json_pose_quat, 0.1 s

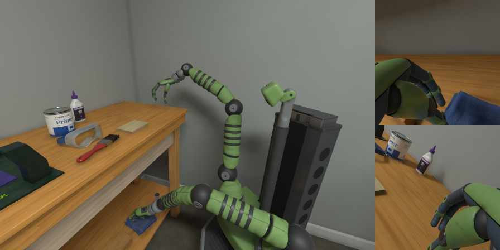R 371 -590 1050, 28 -8 -96, 92 -27 29, 50, tips 15 8 146, 23 73 144, 6 73 144. L 597 -408 309, 16 -37 -92, -97 10 -21, 30, tips 15 -20 147, 23 -64 143, 6 -66 143. Camera 639 517 1324, -35 -86 -37, -93 38 1
{"right": {"position": [0.371, -0.590, 1.050], "rotation": [0.116, 0.793, 0.591, 0.088], "gripper": 0.050, "thumb": [0.015, 0.008, 0.146], "index": [0.023, 0.073, 0.144], "middle": [0.006, 0.073, 0.144]}, "left": {"position": [0.597, -0.408, 0.309], "rotation": [0.060, 0.642, -0.739, 0.196], "gripper": 0.030, "thumb": [0.015, -0.020, 0.147], "index": [0.023, -0.064, 0.143], "middle": [0.006, -0.066, 0.143]}}

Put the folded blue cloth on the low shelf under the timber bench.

{"right": {"middle": [0.006, 0.072, 0.144]}, "left": {"position": [0.617, -0.426, 0.299], "rotation": [0.092, 0.695, -0.679, 0.219], "thumb": [0.015, -0.019, 0.147], "index": [0.023, -0.065, 0.144], "middle": [0.006, -0.065, 0.143]}}
